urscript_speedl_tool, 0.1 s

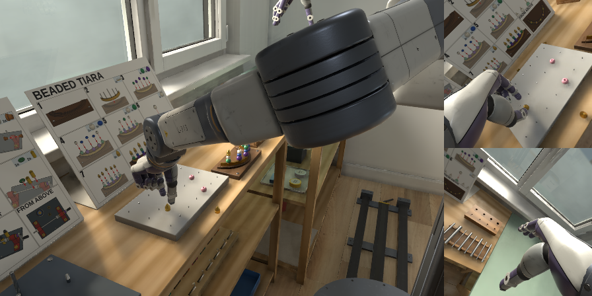R 226 119 1152, 0 100 0, -89 0 45, 96, tips 15 -12 123, 21 106 124, 4 106 125, -13 107 122, -28 104 102. L -124 415 624, 9 99 7, 62 0 -78, 9, tips 15 -29 125, 15 -64 125, 7 -43 75, -10 -40 66, -21 -39 59. Base. Camera 475, 0 44 90, 100 1 0

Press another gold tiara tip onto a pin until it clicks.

speedl(in_tool([0.000, 0.000, 0.000, 0.00, 0.00, 0.00]), a=5) # right
rq_move(0) # right
set_thumb([0.000, 0.000, 0.000]) # right
set_index([0.000, 0.000, 0.000]) # right
set_middle([0.000, 0.000, 0.000]) # right
set_ring([0.000, 0.000, 0.000]) # right
set_little([0.000, 0.000, 0.000]) # right
speedl(in_tool([0.000, 0.000, 0.000, 0.00, 0.00, 0.00]), a=5) # left
rq_move(229) # left
set_thumb([0.000, 0.000, 0.000]) # left
set_index([0.000, 0.000, 0.000]) # left
set_middle([0.000, 0.000, 0.000]) # left
set_ring([0.000, 0.000, 0.000]) # left
set_little([0.000, 0.000, 0.000]) # left
set_base([0.000, 0.000, 0.00])
